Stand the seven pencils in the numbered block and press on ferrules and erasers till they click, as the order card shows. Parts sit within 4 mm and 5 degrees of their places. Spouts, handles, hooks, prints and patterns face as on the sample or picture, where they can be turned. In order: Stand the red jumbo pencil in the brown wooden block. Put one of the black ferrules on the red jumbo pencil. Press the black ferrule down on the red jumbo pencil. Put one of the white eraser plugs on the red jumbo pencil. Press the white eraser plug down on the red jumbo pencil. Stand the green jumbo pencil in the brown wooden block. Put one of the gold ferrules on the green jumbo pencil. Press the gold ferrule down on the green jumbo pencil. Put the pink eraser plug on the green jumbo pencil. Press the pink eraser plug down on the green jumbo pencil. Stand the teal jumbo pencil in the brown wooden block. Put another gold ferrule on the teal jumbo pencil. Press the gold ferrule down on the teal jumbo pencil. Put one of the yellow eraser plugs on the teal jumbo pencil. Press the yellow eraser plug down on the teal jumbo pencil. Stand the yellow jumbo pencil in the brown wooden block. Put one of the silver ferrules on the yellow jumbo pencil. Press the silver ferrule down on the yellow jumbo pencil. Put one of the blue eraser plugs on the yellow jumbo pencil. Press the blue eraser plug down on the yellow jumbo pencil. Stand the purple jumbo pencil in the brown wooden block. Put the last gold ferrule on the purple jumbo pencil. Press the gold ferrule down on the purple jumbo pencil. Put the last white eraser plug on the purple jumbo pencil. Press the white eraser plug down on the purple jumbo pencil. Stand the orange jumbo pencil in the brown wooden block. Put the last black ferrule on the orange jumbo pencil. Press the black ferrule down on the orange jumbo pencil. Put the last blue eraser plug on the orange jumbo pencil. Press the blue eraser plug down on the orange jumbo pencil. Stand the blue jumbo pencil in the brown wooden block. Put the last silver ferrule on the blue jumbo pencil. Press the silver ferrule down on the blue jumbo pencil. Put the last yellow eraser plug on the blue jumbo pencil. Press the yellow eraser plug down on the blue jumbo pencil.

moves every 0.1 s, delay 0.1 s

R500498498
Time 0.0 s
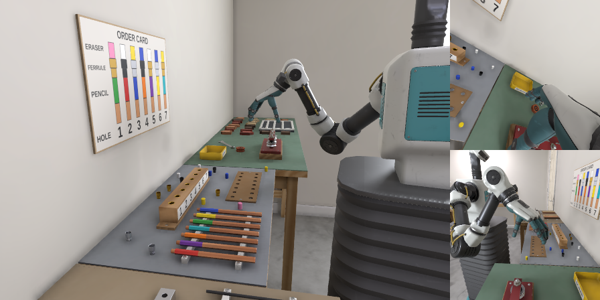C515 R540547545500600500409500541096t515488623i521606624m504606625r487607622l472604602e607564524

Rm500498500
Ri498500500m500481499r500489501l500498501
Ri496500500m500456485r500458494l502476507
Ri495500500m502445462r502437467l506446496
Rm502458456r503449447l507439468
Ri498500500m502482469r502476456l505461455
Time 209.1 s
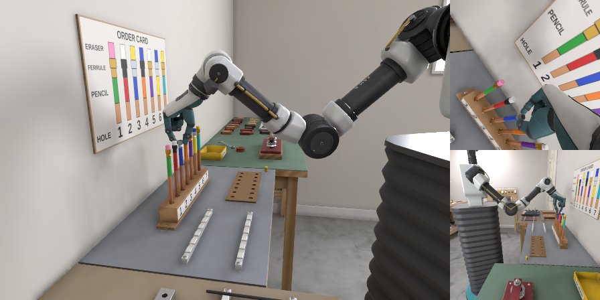C515 R468545444498598521400500493004t515533625i516560626m506544570r490540563l478539557e559541435

R502495499t500496500i500504500
R502492500499500500500
R502489500498500500500t500499500m500500501r500500501l501500501
R501489500496500499500m500500502r500500502
R500491500494500499500l501500501
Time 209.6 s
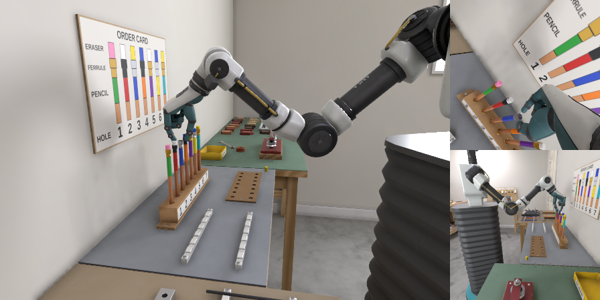C515 R469543444499598518400500493009t515530625i516564626m507544572r490540563l478539558e558540436

R499493501493500499500t500506500i500492500m500500502r500500502l500500501
R500496501493500500500
R501499500493500500500t500506500i501491499
R502500500492500500500t500506500i501492499
R501499500493500500500t500505499
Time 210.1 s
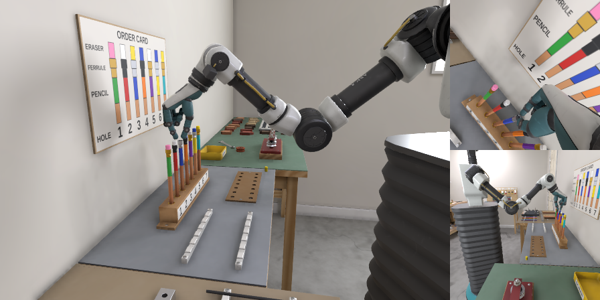C515 R468541444500600505400500493000t515536625i516555626m507544574r490540566l478539559e557538442

R501499500496500500500t499505500
R501501499t500503499i501497499l501500500
R501505499t500507498i501492498m500500498r500500498l501500499
R502509499t501506498i501494498m500500497r500500497l501500497
R502514499t501508498i501494498m500500497
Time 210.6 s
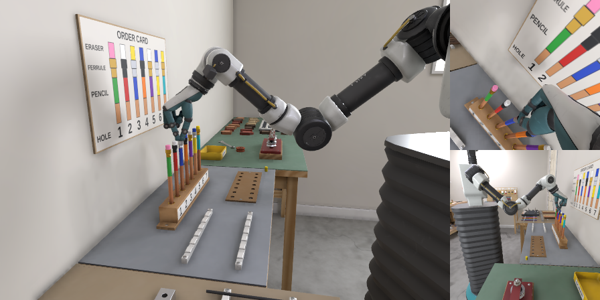C515 R468543444499600500400499493000t515540624i517550625m507544573r490540565l479539559e558538445

R502522499t501508498i501491497m500500497r500500497l501500497
R501526499m500500497r500500497
R501527500m500500497l500500498
R500521500m500500497r500500497l500501498
R500514500m500500497r500501498
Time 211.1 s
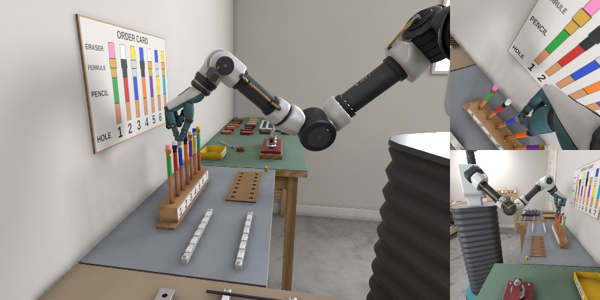C515 R468543444496600501400496493000t514543624i516552626m507544569r490540561l479539555e559539446

R500512499
Ri502490497m500501497r500501499l500501499
Rr500501499
Rl500501499
R501511498r500501499
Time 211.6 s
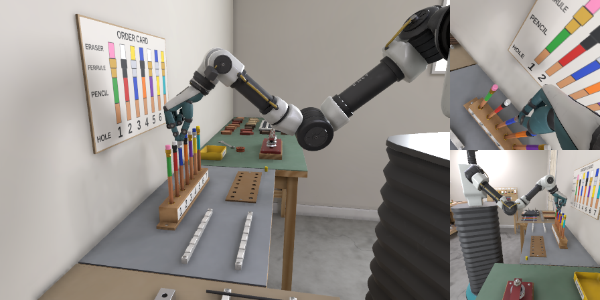C515 R468543444498600500400498493000t514542624i517551626m507545564r490541558l478541553e559538446

R500503498
R502493499500500498500
R508485503501502499500
R518480509503506499500i500492497
R531487517505510498500t501503499i500497499m500499502r500500501l501499501
